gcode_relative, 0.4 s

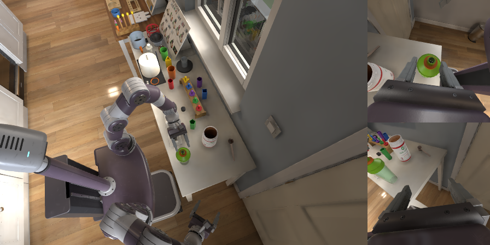R 377 -249 189, 61 54 -58, 66 -75 0, 94. L 355 86 206, 3 -75 -66, -100 -4 0, 58. Base. Camera 307 -255 1228, 9 42 -90, 95 -30 -5

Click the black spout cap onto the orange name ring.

T1 G91 G1 X0.6 Y0.8 Z0.0
T2 G91 G1 X23.6 Y80.4 Z-30.6 A3.3 B1.9 C10.9 S57.8
